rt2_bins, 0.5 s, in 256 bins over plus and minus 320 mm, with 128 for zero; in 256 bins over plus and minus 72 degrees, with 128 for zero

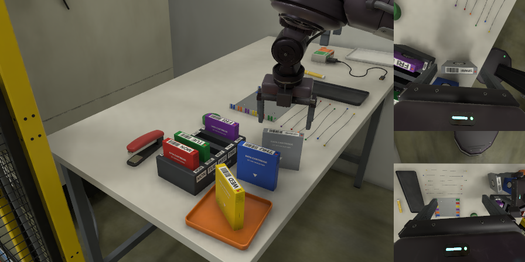R 454 -231 309, 0 0 -100, 0 100 0, 110. L 487 -32 136, 4 -20 -98, -97 -22 0, 107. Camera 239 697 550, 50 -70 -51, -82 -56 -4

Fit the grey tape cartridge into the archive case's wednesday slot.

0 128 128 128 128 128 128 0 127 129 117 127 128 132 0
